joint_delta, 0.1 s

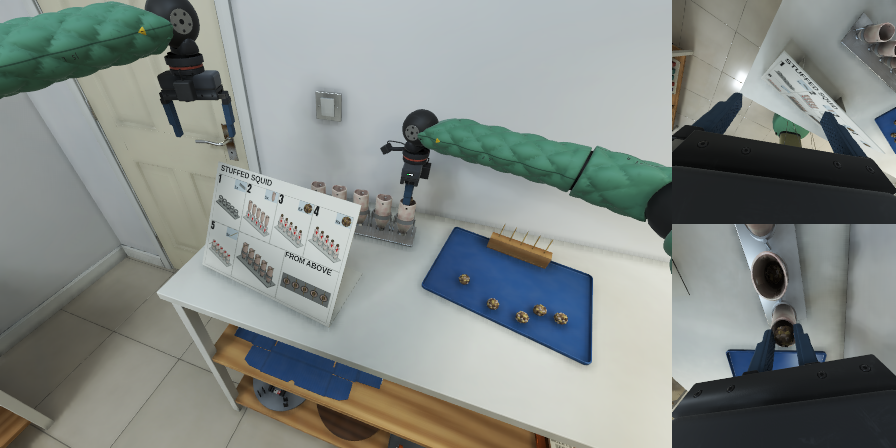R joints 84 40 -86 90 -95 90 -21, 871 -211 147, 0 0 -100, 94 -34 0, 27. L joints 105 51 -92 97 -80 98 -133, 806 300 374, 0 0 -100, 0 -100 0, 110. Torso joints 726. Base. Camera 152 1 636, 77 0 -63, 0 -100 0

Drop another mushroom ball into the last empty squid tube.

R500500500501501501501510 B500500500
